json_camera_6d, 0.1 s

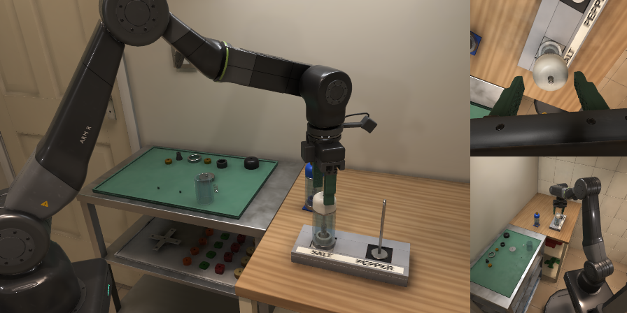R 187 72 846, 7 90 43, 12 42 -90, 64. Base. Camera 603, -7 -90 -43
{"arm": {"position": [0.187, 0.072, 0.846], "rotation": [0.991, -0.113, 0.076, 0.117, 0.418, -0.901], "gripper": 0.064}, "base": [0.000, 0.000, 0.000]}

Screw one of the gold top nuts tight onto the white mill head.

{"arm": {"position": [0.163, 0.035, 0.847], "rotation": [0.983, -0.134, 0.124, 0.169, 0.412, -0.896], "gripper": 0.064}, "base": [0.000, 0.000, 0.000]}
